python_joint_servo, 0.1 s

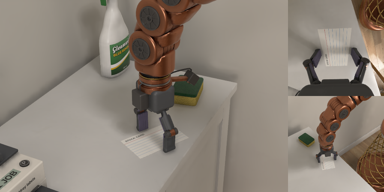R joints -35 18 0 17 0 19 108, 553 348 805, -1 0 -100, -96 -29 1, 86. Torso joints 550. Camera -253 618 1397, 83 -25 -50, -30 -95 -2
arm.servo_j([-0.609, 0.317, 0.006, 0.298, -0.001, 0.335, 1.880])
arm.gripper.move(0.086)
torso.move(0.550)

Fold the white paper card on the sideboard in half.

arm.servo_j([-0.608, 0.319, 0.005, 0.299, 0.000, 0.331, 1.881])
